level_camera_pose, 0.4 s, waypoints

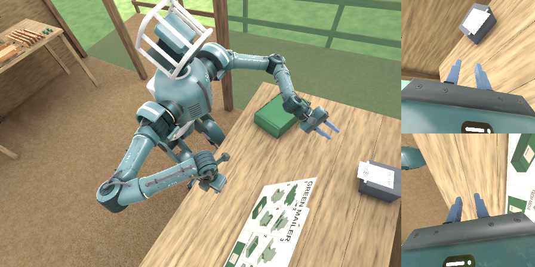R -83 787 310, -1 100 0, 83 1 -56, 28. L 427 817 529, 75 48 -46, -61 77 -18, 32. Base. Camera 1744, -13 80 58, 99 16 0
R479697328499600500583501444028 L607704382575548454439577482032 B500500500

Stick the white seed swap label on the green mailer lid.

L611709352583535456470594517032
